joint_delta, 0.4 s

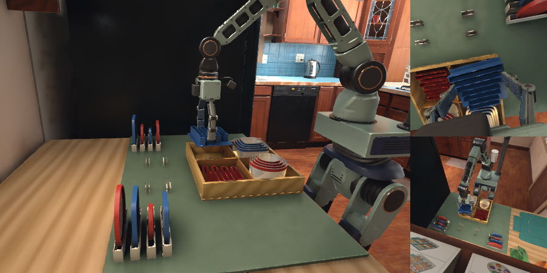R joints 13 34 4 99 -3 47 -14, 532 -89 126, 0 0 -100, 10 -99 0, 117. Torso joints 423. Base. Camera 718 786 408, -20 -93 -32, -98 19 4

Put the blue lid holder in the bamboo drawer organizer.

R477519488515506470559490
